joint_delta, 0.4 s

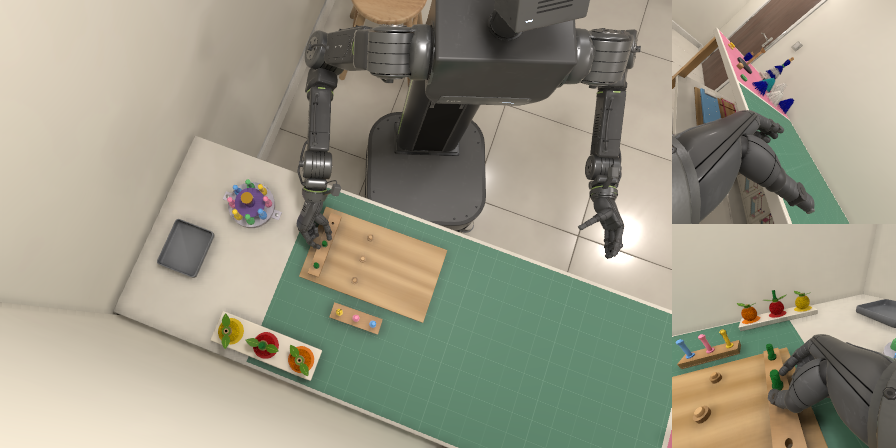R joints -35 26 17 122 23 -33 72, 402 -350 38, 58 49 -65, 65 -76 0, 12, tips 12 22 104, 12 57 105, 6 37 62, -8 34 55, -18 33 50. L joints -40 29 9 108 25 22 101, 381 333 77, 77 -64 10, -64 -76 8, 81, tips 13 10 103, 18 -89 104, 3 -89 105, -11 -90 102, -24 -88 86. Torso joints 720. Base. Camera 647 -285 1384, -21 -2 -98, -4 100 -2

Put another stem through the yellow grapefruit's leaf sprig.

R506497495498496497500499t500502500i500497500m500500500l500500500 B500500500
